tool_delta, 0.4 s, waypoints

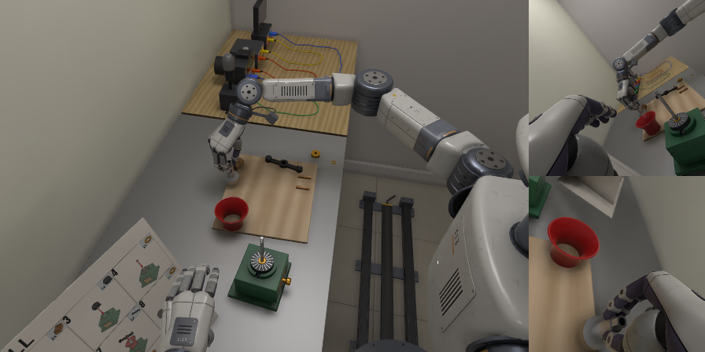R -101 757 770, 0 100 0, -69 0 -72, 10, tips 14 33 124, 26 56 125, 9 59 125, -10 40 62, -21 39 56. L -97 632 290, 3 82 57, -5 57 -82, 96, tips 15 12 123, 21 -106 124, 4 -106 125, -13 -107 122, -28 -104 102. Base. Camera 835, 0 72 69, 100 0 0

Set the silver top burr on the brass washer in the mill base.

R500500497500500500490t506532486i495486494m496482491r500500496l500500497 L500500500
